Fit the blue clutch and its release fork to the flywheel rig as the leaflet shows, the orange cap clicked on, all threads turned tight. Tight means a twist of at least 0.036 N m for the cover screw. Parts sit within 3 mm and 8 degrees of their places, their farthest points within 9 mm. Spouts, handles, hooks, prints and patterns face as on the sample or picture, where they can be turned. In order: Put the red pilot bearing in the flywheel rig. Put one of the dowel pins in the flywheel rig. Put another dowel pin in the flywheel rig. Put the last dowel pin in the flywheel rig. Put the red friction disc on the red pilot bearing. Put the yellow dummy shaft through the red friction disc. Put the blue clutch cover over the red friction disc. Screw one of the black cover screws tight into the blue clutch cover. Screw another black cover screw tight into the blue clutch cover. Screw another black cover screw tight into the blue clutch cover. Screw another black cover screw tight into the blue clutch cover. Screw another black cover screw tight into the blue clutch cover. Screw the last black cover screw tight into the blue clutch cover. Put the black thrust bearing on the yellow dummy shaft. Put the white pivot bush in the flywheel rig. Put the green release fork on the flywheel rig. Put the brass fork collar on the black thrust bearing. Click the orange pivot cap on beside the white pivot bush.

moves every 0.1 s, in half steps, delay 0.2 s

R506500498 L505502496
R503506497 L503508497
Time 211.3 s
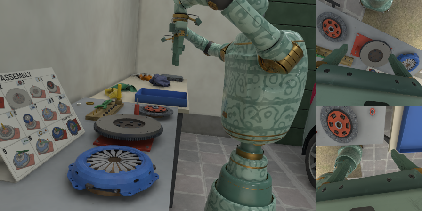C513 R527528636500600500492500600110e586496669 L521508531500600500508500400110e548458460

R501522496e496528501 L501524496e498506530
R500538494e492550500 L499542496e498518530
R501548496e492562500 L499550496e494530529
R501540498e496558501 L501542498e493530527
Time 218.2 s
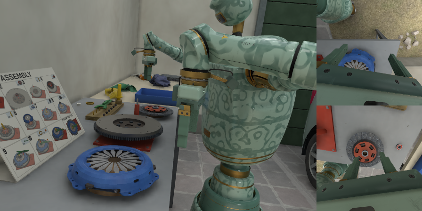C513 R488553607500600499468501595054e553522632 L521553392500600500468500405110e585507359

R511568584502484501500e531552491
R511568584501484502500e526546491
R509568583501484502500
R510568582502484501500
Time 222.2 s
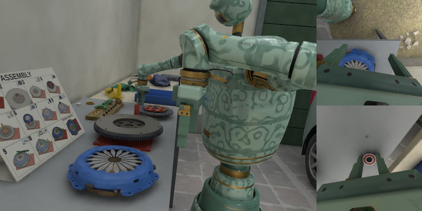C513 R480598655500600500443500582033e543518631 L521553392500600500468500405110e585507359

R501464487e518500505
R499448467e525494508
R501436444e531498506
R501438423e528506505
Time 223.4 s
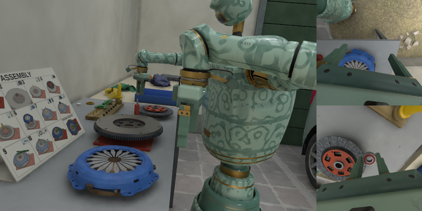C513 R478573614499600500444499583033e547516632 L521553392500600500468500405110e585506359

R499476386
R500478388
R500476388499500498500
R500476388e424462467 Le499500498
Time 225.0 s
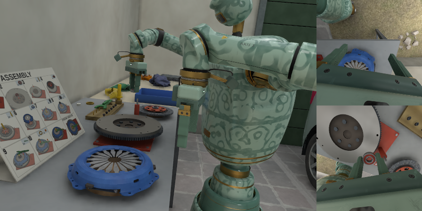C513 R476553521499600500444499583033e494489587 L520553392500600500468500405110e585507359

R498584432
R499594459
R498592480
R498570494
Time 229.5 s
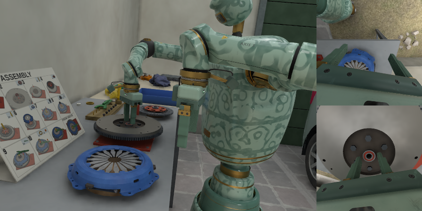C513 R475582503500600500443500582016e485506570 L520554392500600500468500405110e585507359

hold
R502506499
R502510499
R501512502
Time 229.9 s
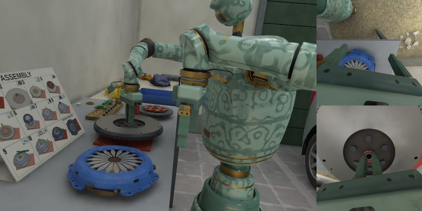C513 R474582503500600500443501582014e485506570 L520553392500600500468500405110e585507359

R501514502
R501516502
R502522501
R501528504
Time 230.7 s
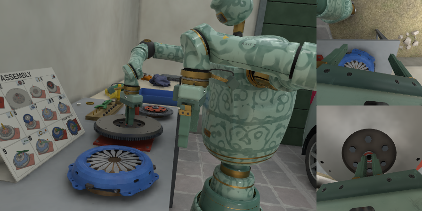C513 R475584503499600500443500582014e485507570 L521553392500600500468500405110e585507359

R502516501
R502504501
R502492501
R501482502
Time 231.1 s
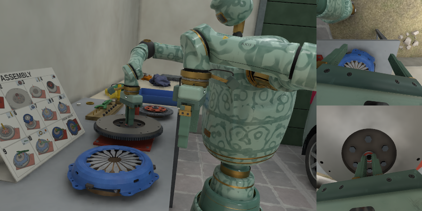C513 R475584503500600500443500582014e485507570 L521554392500600500468500405110e585507359

R491472511498496501500
R476472527500492500505
R452476551500488500500
R434484570500486500500
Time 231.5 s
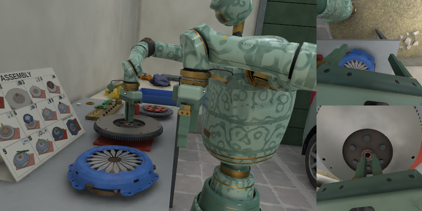C513 R472579505500600500441500581019e486504573 L521553392500600500468500405110e585507359

R425492581500486500500
R422500584500486500500
R422504584500486500500
R420506585501486502500
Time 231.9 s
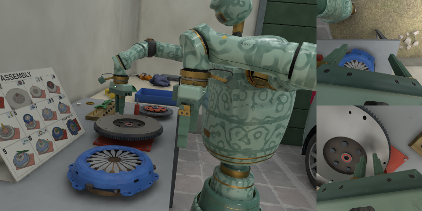C513 R458577521501600499433501574019e489506584 L521553392500600500468500405110e585507359

R422508584501486502500
R420506585501486502500
R420510585501486502500
R421512582501486502500
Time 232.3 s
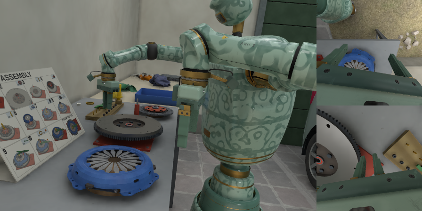C513 R441578540501600499426501567019e491510589 L521553392500600500468500405110e585507359

R428516576501486502500
R435520566501488502500
R459526540501492502500
R483528515e494508487
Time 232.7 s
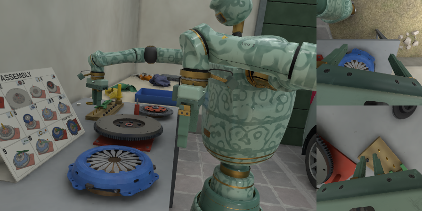C513 R426580556501600499419501559019e490515587 L521553392500600500468500405110e585507359

R496520501
hold
hold
hold
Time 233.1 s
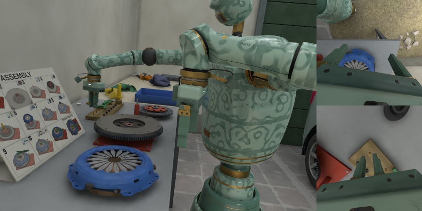C513 R424584558501600500419501558019e489516585 L521553392500600500468500405110e585507359

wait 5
R502508499
R502516501
R503528503
R501536504
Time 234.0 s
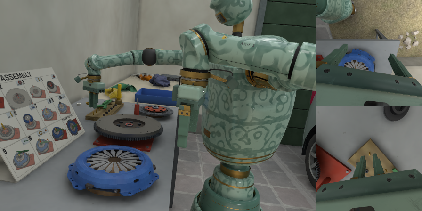C513 R424585558500600500419500558019e489517585 L521553392500600500468500405110e585507359

R501534502
R500522500
R502512499
hold
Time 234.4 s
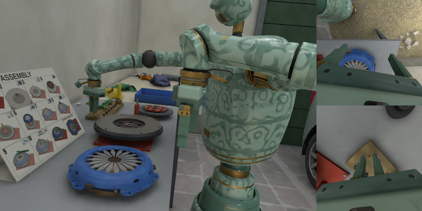C513 R424591559500600500419500558019e489520584 L520554392500600500468500405110e585507359

hold
hold
R500500500500500500481
hold
hold
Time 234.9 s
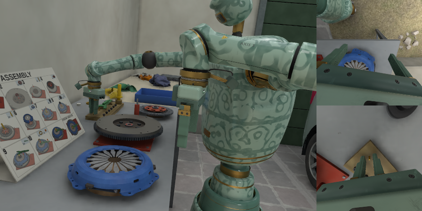C513 R424592559500600500419500558019e489520584 L520553392500600500468500405110e585507359

hold
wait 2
R500488500
R502472499
R507456496
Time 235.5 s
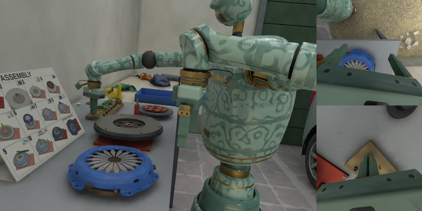C513 R424592559500600500419500558004e489520585 L520554392500600500468500405110e585507359

R517446485
R537442463
R556446441e510456522
R569458429e506458513
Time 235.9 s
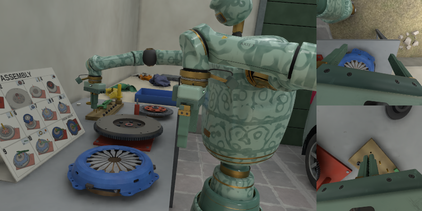C513 R426582556500600500419500558004e490514588 L520553392500600500468500405110e585507359

R575468421
R579482418
R578488416
R580492413
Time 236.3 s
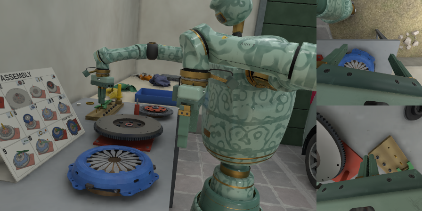C513 R440573541499600500419500558004e491507590 L521554392500600500468500405110e585507359

R580494413
R580496415
R580496415
R580494415
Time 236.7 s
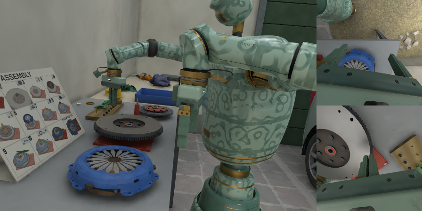C513 R456571523500600500419500558004e489504585 L521554392500600500468500405110e585507359

R578494416
R578496416
R578496416500500500500
R578496416
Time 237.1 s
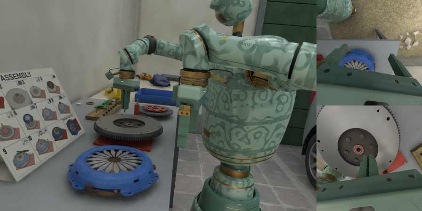C513 R472570505500600500419500558004e486500572 L521553392500600500468500405110e585507359

R578500416
R572506422
R562512433
R537522461
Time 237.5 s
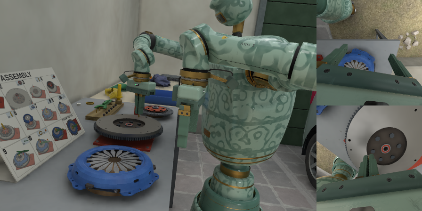C513 R488569487500600500419500558004e485497554 L521553392500600500468500405110e585507359

R515528486
R502520499
hold
hold
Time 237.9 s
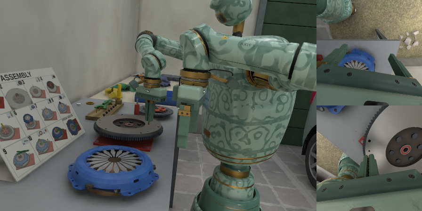C513 R495573480500600500419500558004e484499548 L521554392500600500468500405110e585507359

hold
R500512500502500499500
R499522498
R499526498
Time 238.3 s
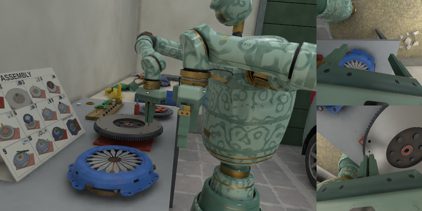C513 R495573480500600499419500558004e484499548 L521553392500600500468500405110e585507359

R499520498
R500516500
R500514500
R500514500
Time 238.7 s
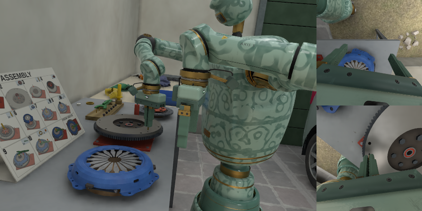C513 R495578479500600500419500558004e484502547 L521554392500600500468500405110e585507359

R500514500
hold
hold
hold
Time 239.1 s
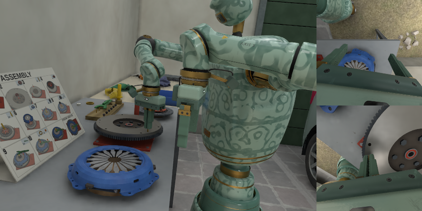C513 R494579479500600500419500558004e484503547 L521553392500600500468500405110e585507359

hold
R500506500
R500502500500500500510
hold
hold
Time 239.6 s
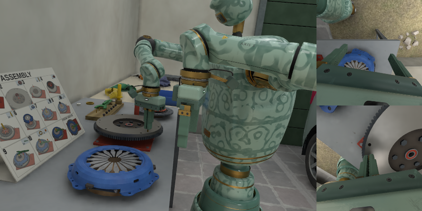C513 R494579479500600500419500558012e484503547 L521554392500600500468500405110e585507359

hold
R502500501
R502496501
R501490502
R501486502
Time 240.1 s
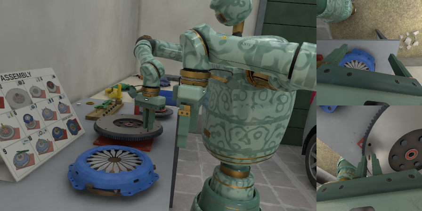C513 R494579479500600500419500558014e484503547 L520553392500600500468500405110e585507359

R501486502
hold
hold
hold
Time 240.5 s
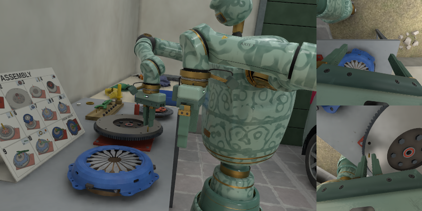C513 R494576480500600500419500558014e484501547 L521553392500600500468500405110e585507359

R500502500500500500487
hold
hold
hold
R502504501
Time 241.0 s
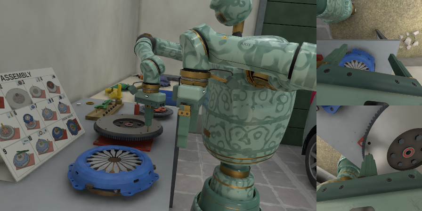C513 R494576480500600500419500558000e484501547 L521554392500600500468500405110e585507359

R502506501
R500510500
R500514500
R501516502
R501520504
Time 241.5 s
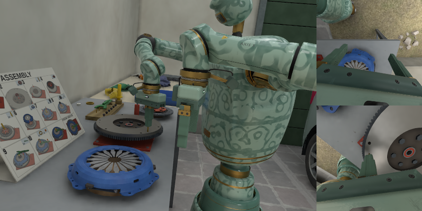C513 R494577480500600500419500558000e484502547 L521553392500600500468500405110e585507359

R499526504
R499530504
R501534504
R501536504
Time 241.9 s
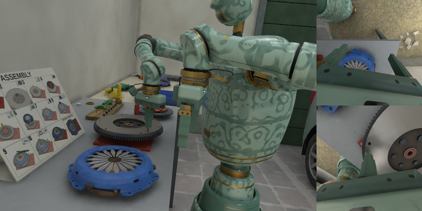C513 R494578480500600500419500558000e484503547 L521553392500600500468500405110e585507359

R502536506
hold
R498504499500500500510
R498504499500500500505
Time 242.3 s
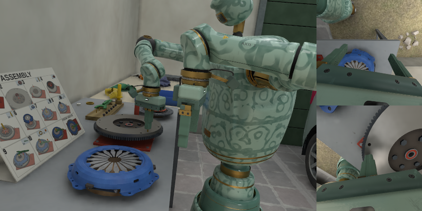C513 R494580480500600500419500558000e484503547 L521554392500600500468500405110e585507359

hold
hold
hold
hold
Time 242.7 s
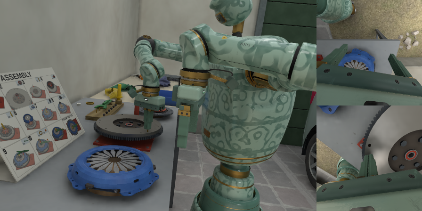C513 R494579479500600500419500558000e484503547 L521554392500600500468500405110e585507359

R501504502
R501498504
R499492504
R491486513500498500500
R482484526500496500500
R465488547500494500500
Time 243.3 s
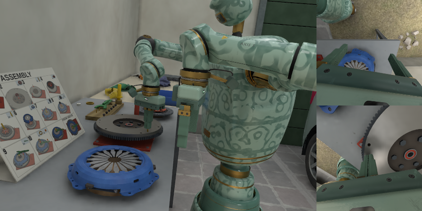C513 R494578480500600500419500558000e484502548 L520553392500600500468500405110e585507359

R448492566500492500519
R439496579500492500500
R436500584500490500500
R434502585500490500500
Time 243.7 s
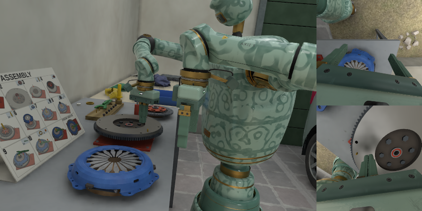C513 R485576491500600499416500554019e484502563 L521553392500600500468500405110e585507359

R434504585501492502500
R434504585502492501500
R435504587502492499500
R435506587500492500500
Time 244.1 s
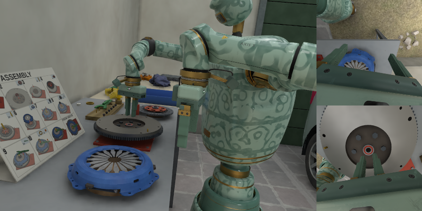C513 R472576509500600499413500548019e487505579 L520553392500600500468500405110e585507359

R435506587501490502500
R434506585501490502500
R434504583500492500500
R434504585500492500500
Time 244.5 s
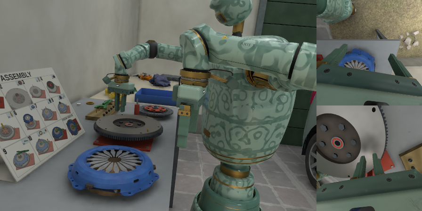C513 R458576527500600499409500542019e492508591 L521553392500600500468500405110e585507359

R435506587501492502500
R434506585501490502500
R434506585501490502500
R434508585501492502500
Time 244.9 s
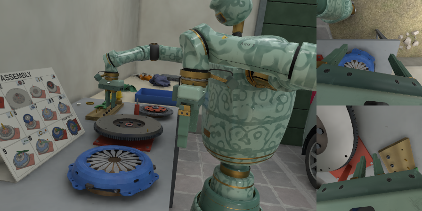C513 R444577546500600499407500537019e495511596 L521553392500600500468500405110e585507359

R434510583501492502500
R440516575501492502500
R449520564502492501500
R469524538502494501500
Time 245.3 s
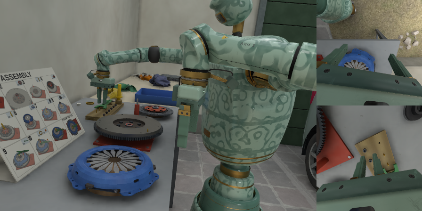C513 R431579563500600499405500531019e494515595 L521553392500600500468500405110e585507359

R487526512
R498518501
hold
hold
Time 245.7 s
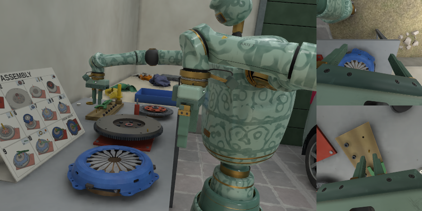C513 R426583571500600500404500527019e493518593 L520553392500600500468500405110e585507359

hold
R499510498
R499518498
R499530496e495504491
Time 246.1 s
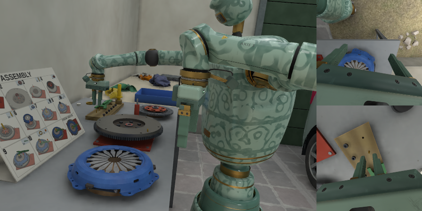C513 R426584571500600500404500527019e493518593 L521553392500600500468500405110e585507359

R499538496498500501500
R499534498
R502526499
hold
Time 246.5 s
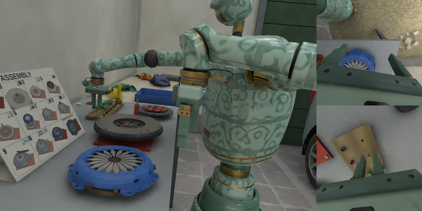C513 R425591570500600500404500527019e492520591 L520554392500600500468500405110e585507359

hold
hold
R501502502500500500481
hold
hold
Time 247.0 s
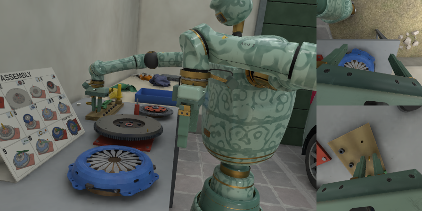C513 R425592570500600500404500527019e492521591 L521553392500600500468500405110e585507359

hold
hold
hold
R500488500
R501474498
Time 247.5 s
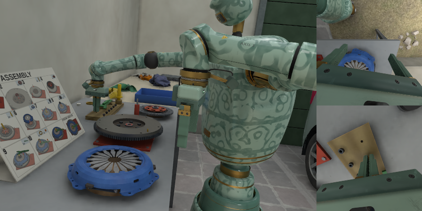C513 R425592570500600500404500527004e492521591 L521553392500600500468500405110e585507359

R505466482
R513468463
R518470439
R523470419
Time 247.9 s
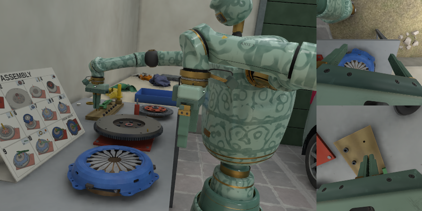C513 R426586566499600500404500527004e492518592 L521553392500600500468500405110e585507359

R526474408
R527474403e483474467
R527476403
R528476401
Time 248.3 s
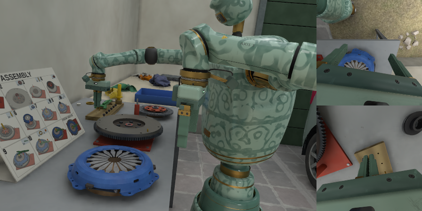C513 R431580548499600500404499527004e490514588 L521554392500600500468500405110e585507359

R529478403
R529480403
R527480403499500498500
R528480401
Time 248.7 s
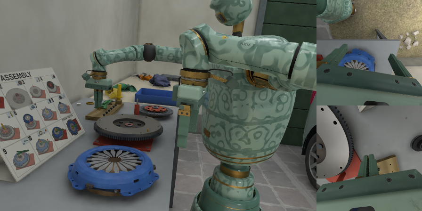C513 R436575527499600500404499527004e487510578 L520554392500600500468500405110e585507359

R528482401
R529484403
R525494412
R521504426
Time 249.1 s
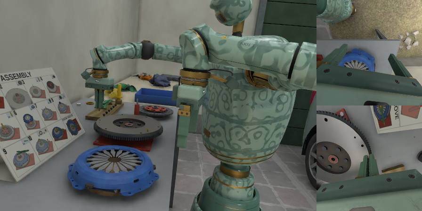C513 R442570506500600500404500527004e484507564 L520554392500600500468500405110e585507359

R512516455
R504522484e501500487
R501518502e499498498 L501502502
Re501496502
